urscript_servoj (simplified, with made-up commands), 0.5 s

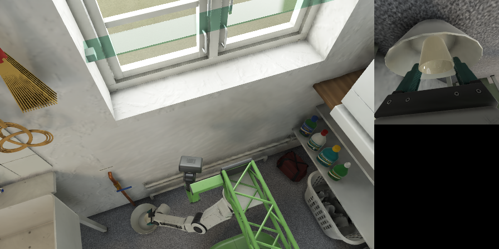R joints 83 -25 -126 47 -1 -32 -34, 557 500 105, 14 56 -82, -97 25 0, 74. Torso joints 14. Camera 74 284 2020, 51 -13 -85, -32 -95 -4
servoj([1.4408, -0.4310, -2.1954, 0.8178, -0.0124, -0.5586, -0.6012])
rq_move(54)
set_torso([0.014])

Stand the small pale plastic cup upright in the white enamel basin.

servoj([1.7184, -0.5839, -2.2197, 0.3698, -0.0510, -0.3085, -0.7857])
rq_move(59)
